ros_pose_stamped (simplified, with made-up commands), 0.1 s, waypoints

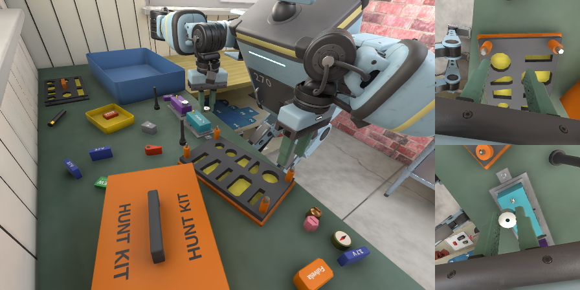R 403 -7 98, -1 0 -100, 97 -23 -1, 22. L 385 320 136, -1 1 -100, 100 0 -1, 45. Base. Camera 725 497 419, -47 -63 -62, -83 56 7
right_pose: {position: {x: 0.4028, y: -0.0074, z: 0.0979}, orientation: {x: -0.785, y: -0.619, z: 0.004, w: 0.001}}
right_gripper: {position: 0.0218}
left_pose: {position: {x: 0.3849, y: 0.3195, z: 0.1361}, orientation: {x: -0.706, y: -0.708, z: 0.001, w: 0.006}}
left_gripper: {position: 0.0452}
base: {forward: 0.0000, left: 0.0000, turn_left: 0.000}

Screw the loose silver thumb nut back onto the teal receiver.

right_pose: {position: {x: 0.4119, y: -0.0069, z: 0.0949}, orientation: {x: -0.769, y: -0.639, z: 0.001, w: -0.002}}
right_gripper: {position: 0.0000}
left_pose: {position: {x: 0.3849, y: 0.3190, z: 0.1366}, orientation: {x: -0.706, y: -0.708, z: 0.001, w: 0.006}}
base: {forward: 0.0002, left: -0.0004, turn_left: 0.001}
